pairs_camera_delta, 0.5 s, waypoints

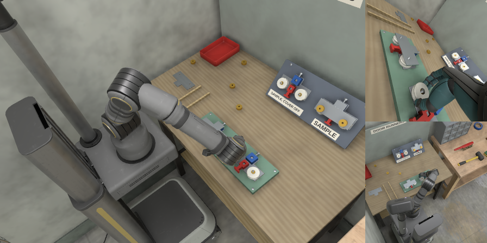R 184 112 974, 13 61 78, 40 -75 52, 33, tips 12 16 104, 18 63 105, 3 61 105. Base. Camera 891, -17 -61 -77

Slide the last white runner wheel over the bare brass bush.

position x=+2 y=+6 z=+8 rotation rx=+0.8 ry=+0.9 rz=-0.9 grip=-15 thumb thumb_x=+4 thumb_y=+29 thumb_z=-10 index index_x=-1 index_y=-21 index_z=-6 middle middle_x=+1 middle_y=-9 middle_z=-3 | base forward=+0 left=+0 turn_left=+0.0
